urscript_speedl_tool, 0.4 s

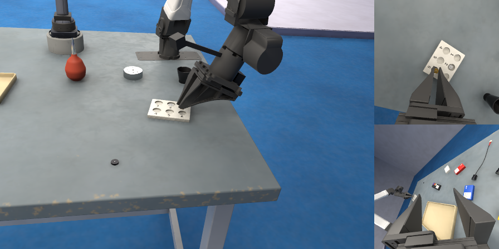R -610 230 526, 75 25 -61, -60 65 -47, 75. L 22 328 586, -41 90 -14, -30 1 95, 11. Camera 361, 5 55 84, 100 -10 0

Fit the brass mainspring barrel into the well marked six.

speedl(in_tool([0.000, 0.000, 0.000, 0.00, 0.00, 0.00]), a=5) # right
rq_move(0) # right
speedl(in_tool([-0.007, -0.004, 0.014, -0.03, 0.01, -0.01]), a=5) # left
rq_move(229) # left
